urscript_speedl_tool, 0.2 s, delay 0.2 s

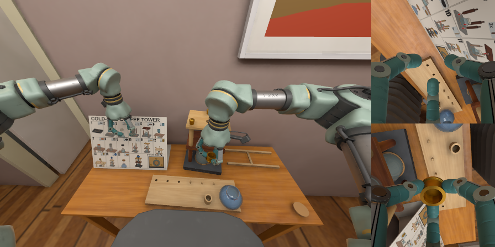R 97 388 291, 0 100 0, -72 0 -69, 28, tips 0 -22 146, 19 11 145, -19 11 145. L -266 376 416, 1 100 -1, 3 1 100, 36, tips 0 26 146, 23 -13 147, -22 -13 147. Base. Camera 645, 0 62 78, 100 0 0

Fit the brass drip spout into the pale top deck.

speedl(in_tool([-0.112, -0.103, -0.182, 0.00, 0.00, 0.00]), a=5) # right
rq_move(232) # right
set_thumb([0.000, 0.000, 0.000]) # right
set_index([0.000, 0.000, 0.000]) # right
set_middle([0.000, 0.000, 0.000]) # right
speedl(in_tool([0.000, 0.000, 0.000, 0.00, 0.00, 0.00]), a=5) # left
rq_move(191) # left
set_thumb([0.000, 0.000, 0.000]) # left
set_index([0.000, 0.000, 0.000]) # left
set_middle([0.000, 0.000, 0.000]) # left
set_base([0.000, 0.000, 0.00])
